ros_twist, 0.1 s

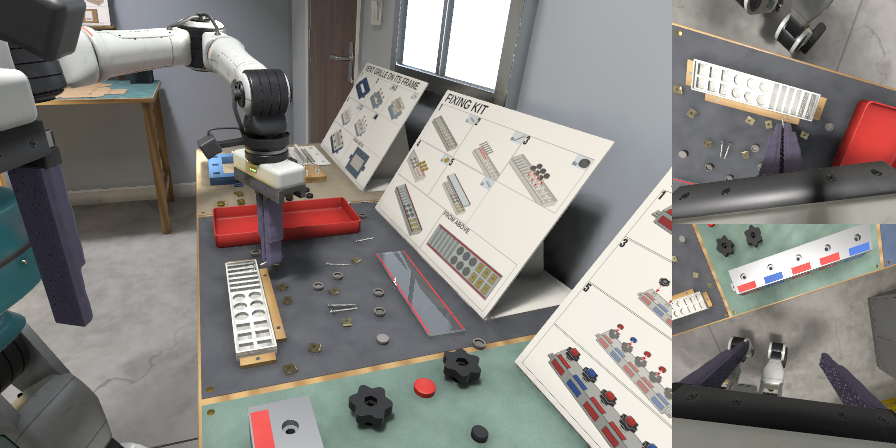R 342 -150 213, 0 0 -100, 0 -100 0, 128. L 372 295 48, 0 0 -100, -76 65 0, 2. Base. Camera 567 -304 412, -13 89 -44, 99 16 3

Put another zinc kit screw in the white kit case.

right_twist: {linear: {x: 0.000, y: 0.000, z: 0.000}, angular: {x: 0.00, y: 0.00, z: 0.00}}
right_gripper: {position: 0.128}
left_twist: {linear: {x: -0.121, y: -0.029, z: -0.055}, angular: {x: 0.01, y: 0.05, z: -1.11}}
left_gripper: {position: 0.000}
cmd_vel: {linear: {x: 0.000, y: 0.000}, angular: {z: 0.00}}
